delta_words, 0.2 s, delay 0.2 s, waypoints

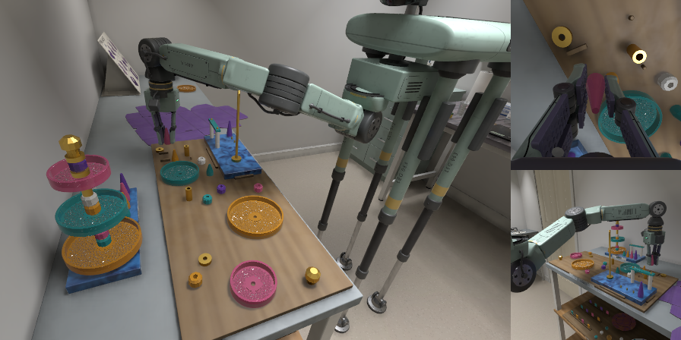R -251 362 740, 0 100 0, 100 0 0, 19. Base. Camera 450, 4 53 85, 100 -7 0

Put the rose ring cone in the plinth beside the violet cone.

R right 26 up 19 away 9 cw 18 close 10 B500499500
